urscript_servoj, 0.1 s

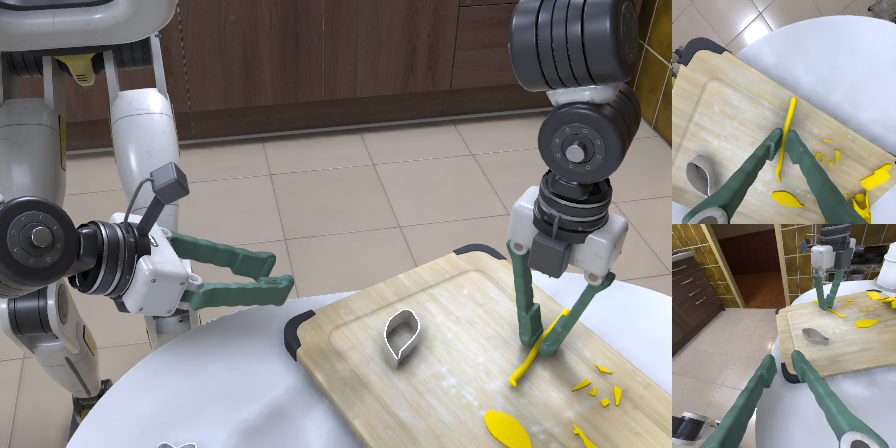R joints 103 -1 -87 61 -43 26 -135, 540 239 850, -28 82 -50, 95 32 0, 25. L joints -37 137 28 82 -44 20 83, 606 517 783, 0 0 -100, 73 68 0, 5. Torso joints 365. Camera 1139 188 1374, -78 16 -61, 19 98 1
servoj([1.7909, -0.0254, -1.5192, 1.0640, -0.7453, 0.4622, -2.3607]) # right
rq_move(205) # right
servoj([-0.6426, 2.3958, 0.4893, 1.4338, -0.7614, 0.3559, 1.4429]) # left
rq_move(245) # left
set_torso([0.365])

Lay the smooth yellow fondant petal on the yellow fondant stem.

servoj([-0.6382, 2.3912, 0.4863, 1.4452, -0.7606, 0.3504, 1.4372]) # left
rq_move(240) # left
